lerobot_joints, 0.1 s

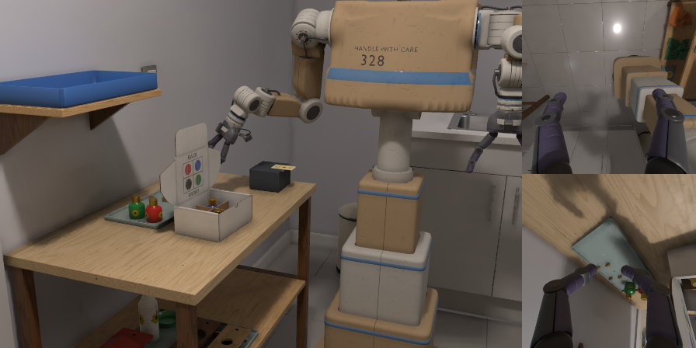R joints -30 5 38 131 -10 -85 -66, 172 -550 129, 16 -49 -86, 68 68 -26, 36, tips 0 -26 146, 0 26 147. L joints 93 52 -100 133 -83 -4 -99, 278 300 217, 0 0 -100, 0 -100 0, 126, tips 0 75 146, 0 -74 147. Torso joints 650. Base. Camera 1704 235 574, -89 -36 -27, -37 93 0
{"right_j1.pos": -30.2, "right_j2.pos": 4.6, "right_j3.pos": 38.2, "right_j4.pos": 130.7, "right_j5.pos": -10.3, "right_j6.pos": -84.9, "right_j7.pos": -66.4, "right_grip.pos": 28, "right_thumb_x.pos": 0.0, "right_thumb_y.pos": -26.4, "right_thumb_z.pos": 145.9, "right_index_x.pos": 0.0, "right_index_y.pos": 26.0, "right_index_z.pos": 146.5, "left_j1.pos": 92.9, "left_j2.pos": 51.5, "left_j3.pos": -99.7, "left_j4.pos": 132.5, "left_j5.pos": -83.2, "left_j6.pos": -3.8, "left_j7.pos": -99.3, "left_grip.pos": 100, "left_thumb_x.pos": 0.0, "left_thumb_y.pos": 74.6, "left_thumb_z.pos": 146.0, "left_index_x.pos": 0.0, "left_index_y.pos": -74.0, "left_index_z.pos": 146.6, "t1.pos": 649.7, "forward.pos": 0.0, "left.pos": 0.0, "turn_left.pos": 0.0}

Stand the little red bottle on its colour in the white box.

{"right_j1.pos": -18.9, "right_j2.pos": 3.2, "right_j3.pos": 45.9, "right_j4.pos": 124.1, "right_j5.pos": -11.3, "right_j6.pos": -84.0, "right_j7.pos": -80.5, "right_grip.pos": 28, "right_thumb_x.pos": 0.0, "right_thumb_y.pos": -27.1, "right_thumb_z.pos": 145.9, "right_index_x.pos": 0.0, "right_index_y.pos": 26.1, "right_index_z.pos": 146.4, "left_j1.pos": 92.9, "left_j2.pos": 51.5, "left_j3.pos": -99.7, "left_j4.pos": 132.4, "left_j5.pos": -83.2, "left_j6.pos": -3.7, "left_j7.pos": -99.3, "left_grip.pos": 100, "left_thumb_x.pos": 0.0, "left_thumb_y.pos": 74.6, "left_thumb_z.pos": 146.0, "left_index_x.pos": 0.0, "left_index_y.pos": -74.0, "left_index_z.pos": 146.6, "t1.pos": 649.7, "forward.pos": -0.2, "left.pos": -0.1, "turn_left.pos": 0.0}
